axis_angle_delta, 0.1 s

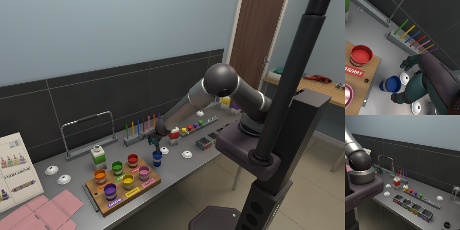R 405 306 136, -3 -9 -100, 98 -20 -1, 69, tips 15 4 124, 24 88 126, 7 89 126, -10 41 66, -21 40 59. Base. Camera -256 782 828, 64 -57 -52, -64 -77 5

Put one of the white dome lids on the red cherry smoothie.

position: 3.0 -5.6 -1.5; rotation: 0.31 -0.06 0.95 10.3; gripper: 6.9; thumb: 0.0 0.0 0.0; index: 0.0 0.0 0.0; middle: 0.0 0.1 0.0; ring: 0.0 0.0 -0.1; little: 0.0 -0.1 0.1
base: 0.0 0.0 0.0
